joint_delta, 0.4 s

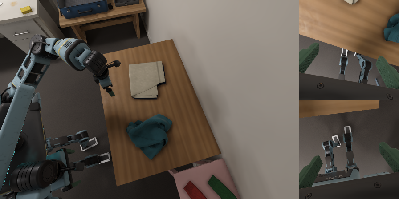R joints -2 136 81 120 -41 97 -105, 320 -175 1138, 0 0 -100, 0 -100 0, 110. L joints 152 28 -100 80 116 -99 52, 550 159 1078, 0 0 -100, 0 -100 0, 110. Torso joints 341. Base. Camera 623 -237 1763, 14 32 -94, 92 -38 0

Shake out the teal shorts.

R502497501502502501501500 L502500501503501500503500 B612505462
